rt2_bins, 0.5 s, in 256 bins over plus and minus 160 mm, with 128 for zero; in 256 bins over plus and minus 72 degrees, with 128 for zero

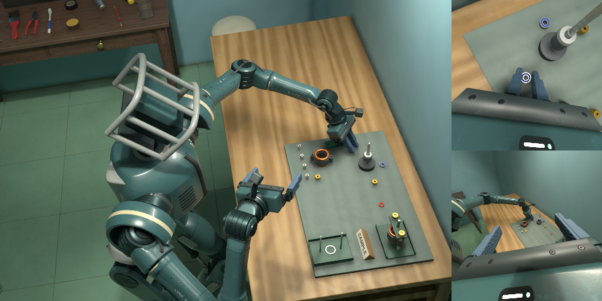R 385 -49 432, 22 94 -25, 96 -17 21, 110. L 555 433 30, 48 -16 -86, -32 -95 -1, 20. Base. Camera 596 -992 1635, -22 63 -75, 97 23 -10

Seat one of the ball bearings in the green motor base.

0 128 128 128 128 128 128 0 126 104 154 128 128 121 221 128 128 128
